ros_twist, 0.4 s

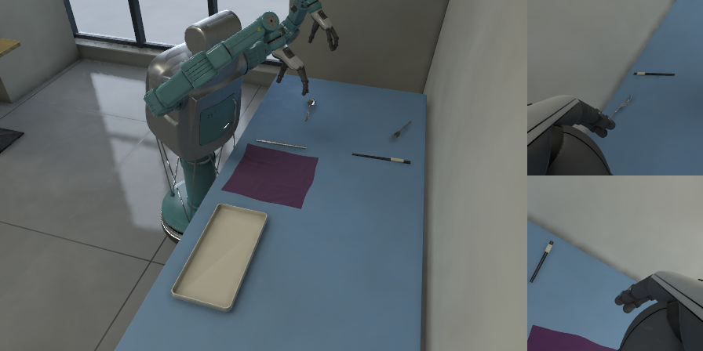R 511 44 328, 0 0 -100, 100 0 0, 96, tips 15 -12 123, 21 106 124, 4 106 125. L 359 459 296, 0 0 -100, -100 0 0, 96, tips 15 12 123, 21 -106 124, 4 -106 125. Base. Camera 1284 -1040 1060, -48 58 -66, 77 64 0

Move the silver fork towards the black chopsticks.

right_twist: {linear: {x: 0.000, y: 0.000, z: 0.000}, angular: {x: 0.00, y: 0.00, z: 0.00}}
right_gripper: {position: 0.096}
right_thumb: {thumb_x: 0.000, thumb_y: 0.000, thumb_z: 0.000}
right_index: {index_x: 0.000, index_y: 0.000, index_z: 0.000}
right_middle: {middle_x: 0.000, middle_y: 0.000, middle_z: 0.000}
left_twist: {linear: {x: 0.000, y: 0.000, z: 0.000}, angular: {x: 0.00, y: 0.00, z: 0.00}}
left_gripper: {position: 0.096}
left_thumb: {thumb_x: 0.000, thumb_y: 0.000, thumb_z: 0.000}
left_index: {index_x: 0.000, index_y: 0.000, index_z: 0.000}
left_middle: {middle_x: 0.000, middle_y: 0.000, middle_z: 0.000}
cmd_vel: {linear: {x: -0.104, y: 0.263}, angular: {z: -0.209}}
